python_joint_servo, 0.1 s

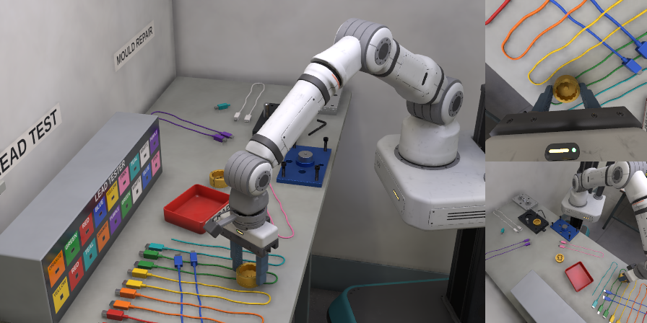R joints -40 51 69 0 60 0, 573 433 23, -1 -1 -100, 64 -76 0, 53. Torso joints 427. Camera 700 1520 881, -9 -87 -49, -99 11 -1
arm.servo_j([-0.701, 0.889, 1.206, -0.002, 1.056, 0.002])
arm.gripper.move(0.053)
torso.move(0.427)

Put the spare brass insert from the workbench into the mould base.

arm.servo_j([-0.702, 0.888, 1.210, -0.002, 1.054, 0.003])
arm.gripper.move(0.040)
